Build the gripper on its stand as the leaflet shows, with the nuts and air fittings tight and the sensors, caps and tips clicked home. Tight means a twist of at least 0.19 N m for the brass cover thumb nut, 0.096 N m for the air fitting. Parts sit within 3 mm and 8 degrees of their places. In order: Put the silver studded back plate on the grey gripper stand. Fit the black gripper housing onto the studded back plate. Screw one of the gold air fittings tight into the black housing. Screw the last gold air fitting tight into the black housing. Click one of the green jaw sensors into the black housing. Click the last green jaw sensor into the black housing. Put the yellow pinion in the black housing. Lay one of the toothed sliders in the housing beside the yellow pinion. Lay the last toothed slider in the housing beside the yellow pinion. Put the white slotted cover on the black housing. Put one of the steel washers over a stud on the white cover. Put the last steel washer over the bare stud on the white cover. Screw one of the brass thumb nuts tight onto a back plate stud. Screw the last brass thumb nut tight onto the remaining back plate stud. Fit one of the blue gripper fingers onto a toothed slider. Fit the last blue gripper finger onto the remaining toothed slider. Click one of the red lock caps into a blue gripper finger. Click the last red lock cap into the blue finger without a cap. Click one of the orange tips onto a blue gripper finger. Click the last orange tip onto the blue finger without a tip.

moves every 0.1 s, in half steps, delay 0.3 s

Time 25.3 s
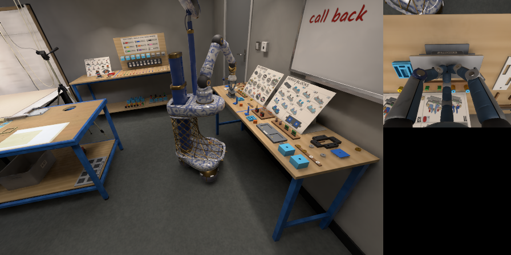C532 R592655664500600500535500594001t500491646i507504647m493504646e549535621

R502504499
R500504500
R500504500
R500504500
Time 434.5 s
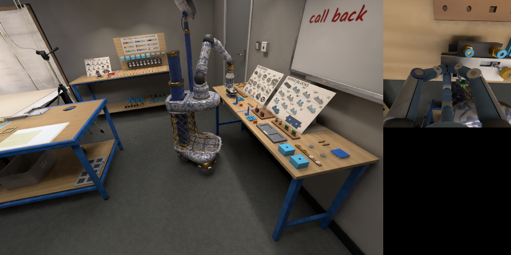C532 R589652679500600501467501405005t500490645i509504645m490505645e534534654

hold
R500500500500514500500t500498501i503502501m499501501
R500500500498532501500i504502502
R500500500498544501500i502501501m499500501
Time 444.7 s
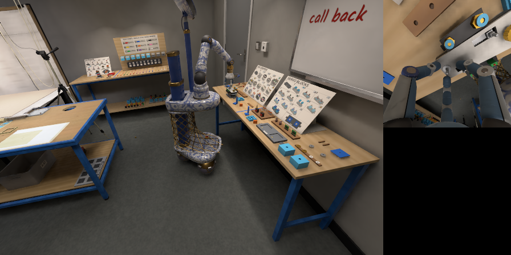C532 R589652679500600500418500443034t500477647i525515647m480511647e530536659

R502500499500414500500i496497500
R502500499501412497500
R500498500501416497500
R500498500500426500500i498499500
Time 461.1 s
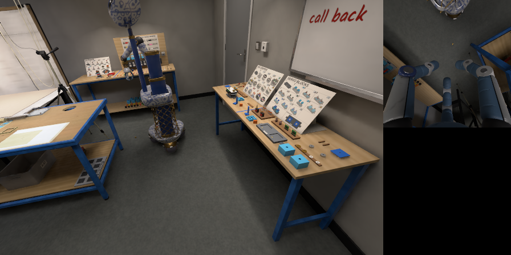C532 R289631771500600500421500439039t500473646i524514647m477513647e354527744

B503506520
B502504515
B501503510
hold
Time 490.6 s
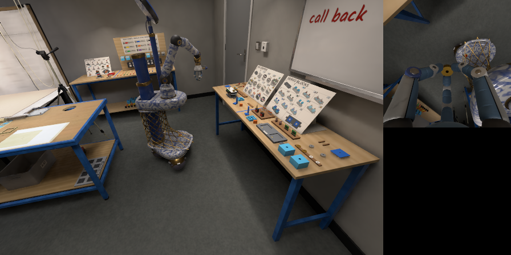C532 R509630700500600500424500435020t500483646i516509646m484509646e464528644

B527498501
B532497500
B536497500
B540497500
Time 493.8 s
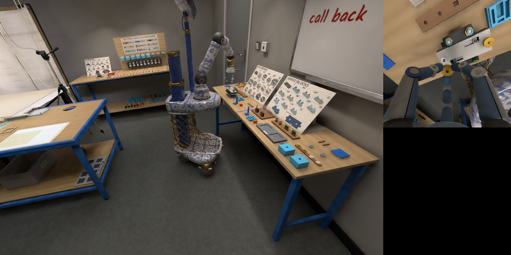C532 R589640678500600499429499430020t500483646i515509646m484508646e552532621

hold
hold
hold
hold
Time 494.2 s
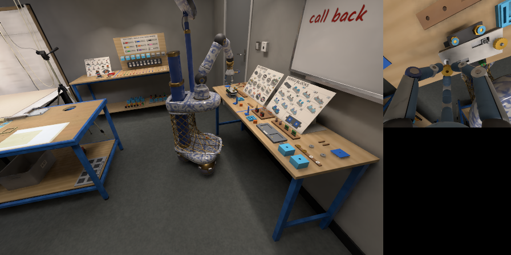C532 R589644680501600499431500428020t500483646i515509646m484508646e554534623

hold
R501510497502498499500
R501518497t500505498i493496496m507497497
R500516500
R500510500
R499506498
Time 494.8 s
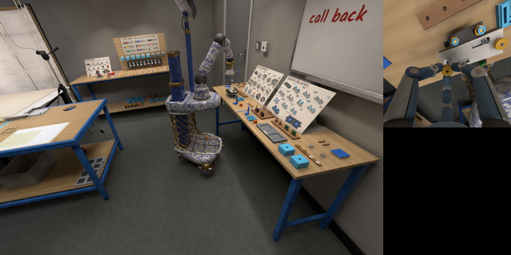C532 R589645680501600500431500427020t500483646i515509646m484508646e555534623

R497504499
R498504501
R498504501
R500504500
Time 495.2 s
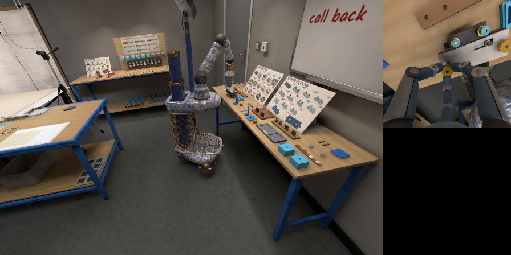C532 R589648680501600500432501427020t500483646i516508646m485509646e556535624

R500504500
R500504500
hold
hold
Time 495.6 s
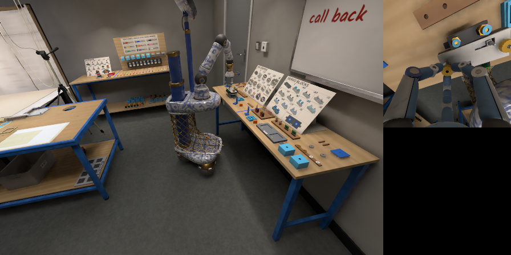C532 R589649680501600500432501427020t500483646i516508646m485509646e556535624

Rm507495497
hold
hold
hold
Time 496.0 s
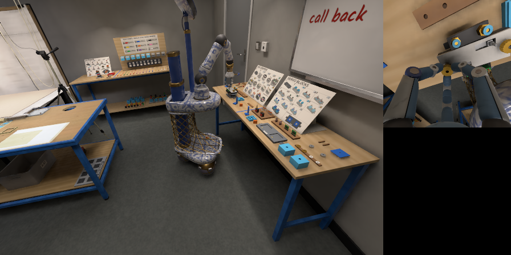C532 R589649680501600500432501427020t500483646i516508646m485509646e557535624

R500506500
R502512499500504500500
R502510499500520500500
R500502500500540500500
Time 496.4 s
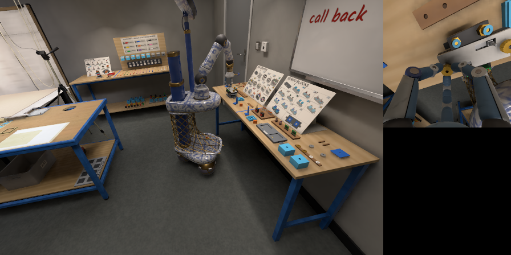C532 R589649680501600500432501427020t500483646i516508646m484509647e557535624

R500500500500570500500
R500500500502594499500
R503500501502604499500
R503500501501606502500i493498498
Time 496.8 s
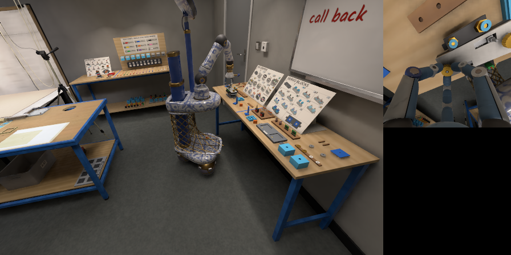C532 R589651680501600500421501438019t500483646i516508646m485509646e557536626

R502500499501606502500
R502500499500608500500
R502502499500608500500i492497497m506494497e478496525
R502502499502606499500
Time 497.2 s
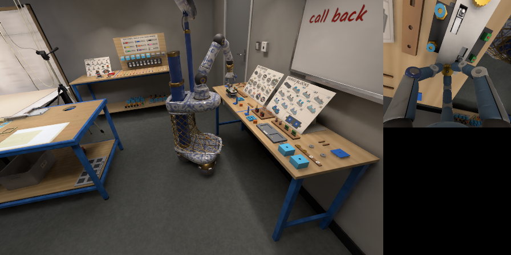C532 R589651680501600500400501510019t500483646i516508646m485509646e553534630

R502500499502606499500
R502500499501606502500
R502500499501606502500
R501502497501606502500
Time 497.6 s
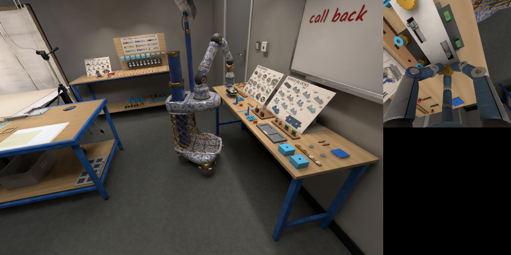C532 R589651679501600499439501579019t500483646i516509646m485509646e548533634

R501502497500606500500
R501500497500608500500m505493497
R501500497500608500500
R501502497501606502500i491498496e482500520
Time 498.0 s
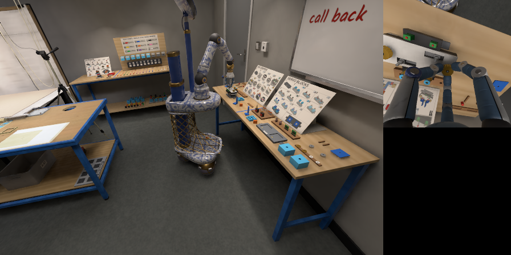C532 R589651679500600500516500599019t500483646i516508646m486509646e545533638

R501502497501606502500
R500502496500606500500
R500502496500606500500
R498502497501606502500
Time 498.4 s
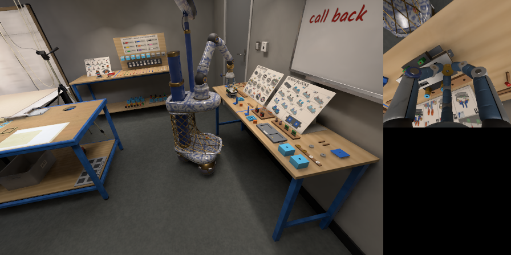C532 R589651679500600500583500556019t500483646i517508647m486508646e542533642

R499502498501606502500
R499502498500606500500m504495497
R497502499500606500500
R497502499501608502500e478506525
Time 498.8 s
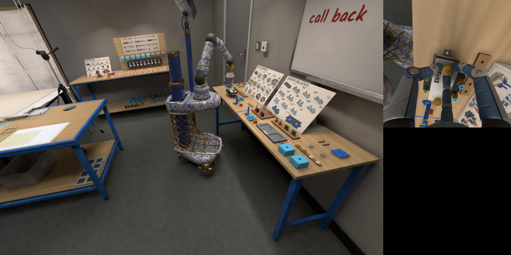C532 R589651679500600500598500478019t500482646i516508646m485508646e538533645

R497502499501608502500
R497502499500606500500
R499502498501606502500
R500502500501606502500
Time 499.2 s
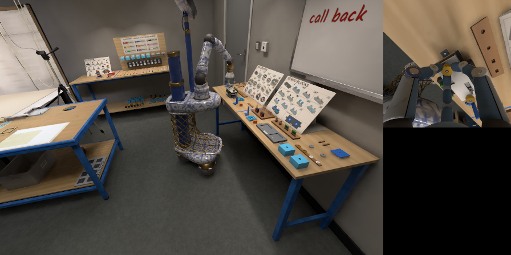C532 R589651679501600500550500414019t500482646i516508646m485508646e534534650

R500502500499606503500
R498502501498602501500i493497497m506497497
R498502501500582500500e480514529
R498502501500558500500
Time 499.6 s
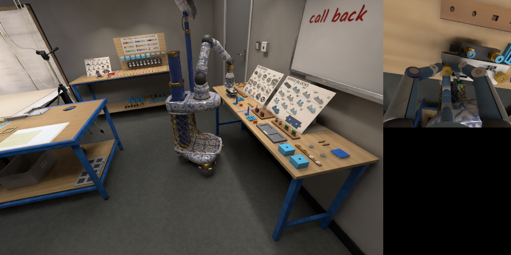C532 R589651679501600501472501404019t500482646i515509646m484507646e530535655

R500502500500530500500
hold
hold
hold
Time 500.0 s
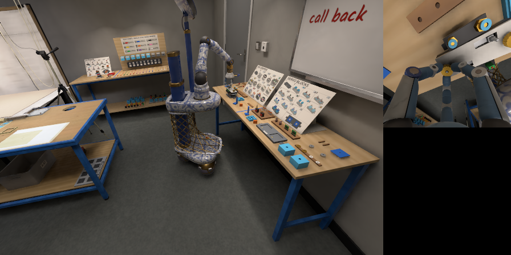C532 R589651679502600500421501439019t500482646i515508646m485508646e526538660

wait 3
Rt500503499i497498499m503498499
Rt500499500i499500500m501500500
Ri501501500m499500500
Rt500498500i501501500m498501500
Ri501501500
hold
R500494500501494502500
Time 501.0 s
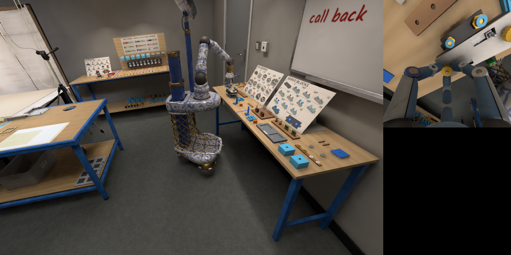C532 R589651679502600500418501442022t500481646i517509646m484509646e526538660

R502486499501486502500t500499500i501501500m499501500
R503484498501464502500
R502490499500434500500t500499500i501501500m499501500
R502496499499412498500i501501500m499501500
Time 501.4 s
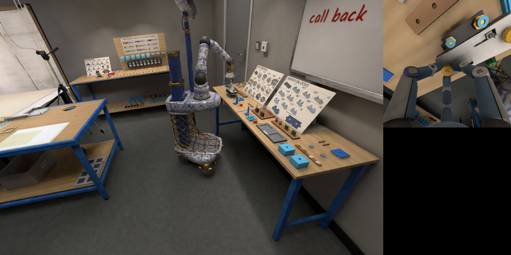C532 R589650679501600500420501440024t500480646i517510646m482509646e526538660

R500500500499400498500t500499500
R500500500500396500500
R500498500502394499500
R500498500502392499500
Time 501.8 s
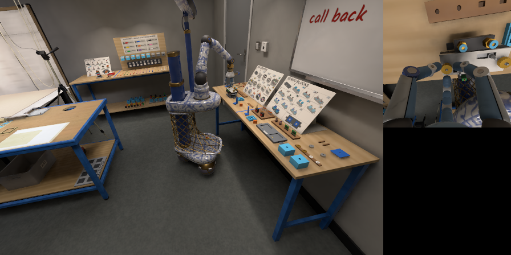C532 R590649679500600500463500407027t500479646i518511646m481510646e529535656

R499500498501392497500
R500500500501394497500
R500498500499394498500
R500498500500394500500
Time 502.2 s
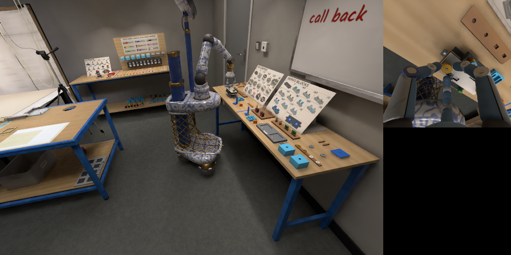C532 R589649679500600500542500409028t500478646i519511646m481511646e533533650

R500500500500394500500
R500500500500394500500
R500500500500394500500
R500498500502394499500
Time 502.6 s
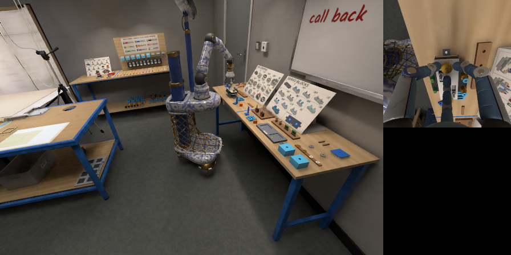C532 R589649679500600500595500469028t500478646i519511646m481511646e537532646

R500498500501394497500e509500488
R500500500499394498500
R500500500499394498500
R500500500500394500500
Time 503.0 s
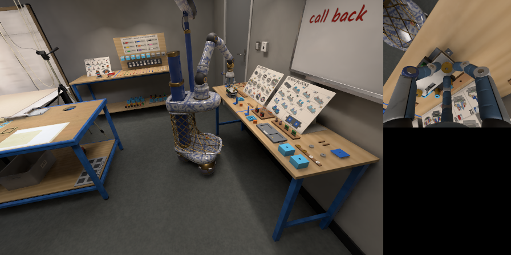C532 R589649679500600500588500548028t500478646i519511646m481511646e540532641

R500500500500394500500
R500500500499394498500
R500500500499394498500
R500500500500394500500
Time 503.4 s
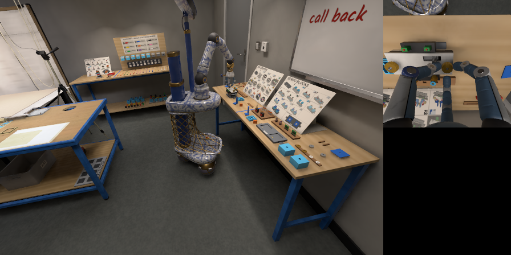C532 R589649679500600500525500597028t500478646i519511646m481511646e543532638

R500500500500394500500
R500500500499394498500
R498500501499394498500
R500500500500394500500e512502485
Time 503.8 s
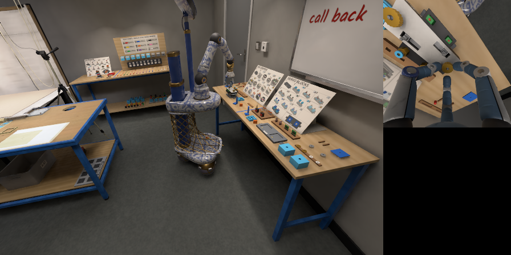C532 R589649679500600500447500585028t500478646i519511646m481511646e547532634

R499500498500394500500
R499500498500394500500
R500500500499394498500
R500502500499400498500
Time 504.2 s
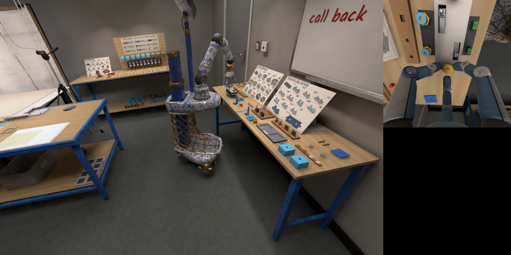C532 R589649679500600500402500519028t500478646i519511646m481511646e550533631

R500504500500410500500
R500508500500432500500t500504500i497498500m504498500
R500508500500462500500
R500506500500484500500i497498500
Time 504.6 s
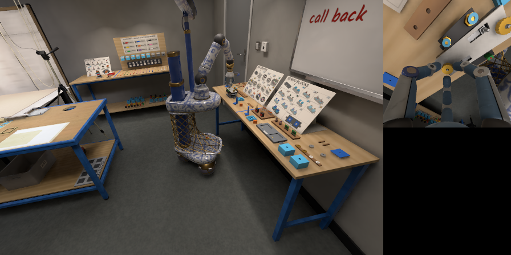C532 R589649680500600500417500445028t500478646i519511646m481511646e554534627

Rt500499500i499499499m502499499
Rt500503498i495497497m506497497
Rt500504498i494496497m507496496
Rt500505498i493496497m508496496
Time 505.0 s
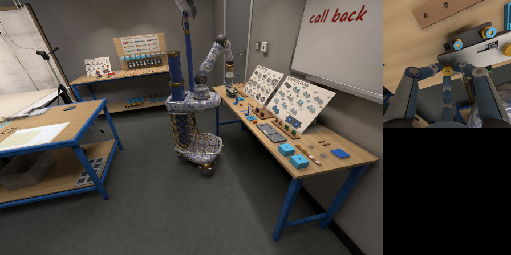C532 R589651680500600500434500425023t500481646i517510646m483510647e557536625

Rt500504499m507496497
hold
R500498500500512500500
R500498500500534500500i494497498
R500500500500562500500
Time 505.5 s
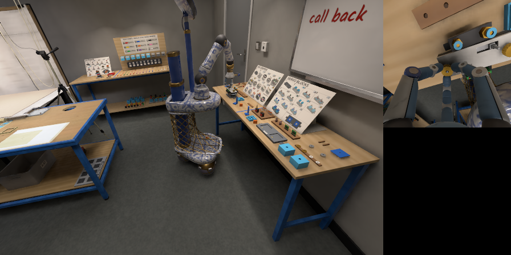C532 R589651680500600500434500425020t500482645i516509645m484509646e557536625

R499500498501588502500
R500498500503602501500t500504498i491498496m507495496
R500498500500606500500t500505498i490498496m508495496
R500498500500606500500t500506497i489497495m509494495
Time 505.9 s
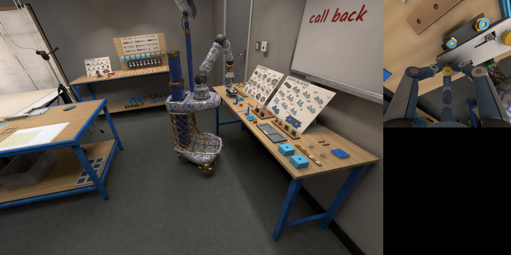C532 R589651679500600500417500444020t500482646i516508646m484509646e556535627

R500498500500606500500
R500498500501606502500
R500498500501606502500
R500498500500606500500m508493496
